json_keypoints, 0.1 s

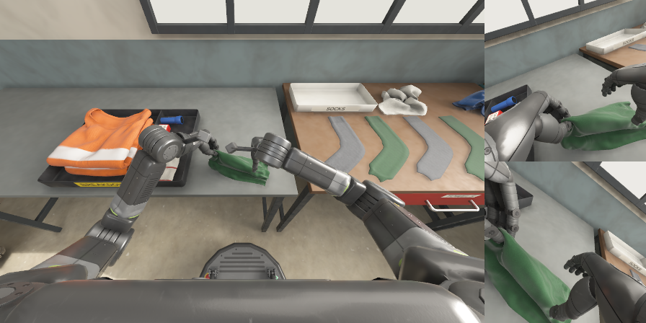R 452 -45 66, 4 9 -100, 100 -4 4, 77, tips 15 2 125, 21 94 126, 4 94 125, -13 96 122, -27 93 108. L 451 100 104, 2 -38 -93, -100 7 -5, 0, tips 15 -45 122, 21 -58 126, 4 -52 124, -13 -50 122, -27 -52 110. Base. Head 0 52. Camera 90 1 562, 58 0 -82, 0 -100 0
{"right": {"points": [446.6, -55.4, 185.4, 402.9, -43.5, 64.1, 500.1, -46.9, 67.8], "thumb": [15.0, 1.8, 125.0], "index": [21.0, 94.0, 125.9], "middle": [3.9, 94.3, 125.5], "ring": [-12.8, 95.7, 121.8], "little": [-26.9, 92.7, 107.8]}, "left": {"points": [448.5, 145.0, 214.8, 441.4, 100.6, 103.1, 461.3, 99.2, 104.2], "thumb": [15.4, -44.7, 122.2], "index": [20.7, -58.2, 125.7], "middle": [3.7, -52.0, 124.0], "ring": [-12.7, -50.2, 121.7], "little": [-27.1, -51.5, 109.6]}, "base": [0.0, 0.0, 0.000], "head": [0.002, 0.908]}

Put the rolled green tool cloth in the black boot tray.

{"right": {"points": [445.7, -55.3, 179.4, 400.2, -43.1, 58.0, 501.4, -46.6, 62.0], "thumb": [15.0, -1.3, 124.5], "index": [21.0, 95.2, 125.7], "middle": [3.9, 95.1, 125.4], "ring": [-12.8, 95.5, 121.8], "little": [-27.7, 96.0, 106.1]}, "left": {"points": [448.4, 145.1, 215.3, 441.4, 100.6, 103.6, 461.3, 99.2, 104.7], "thumb": [21.4, -82.2, 97.3], "index": [19.9, -32.4, 112.9], "middle": [4.7, -42.3, 118.9], "ring": [-12.7, -50.1, 121.7], "little": [-27.0, -51.5, 109.6]}}
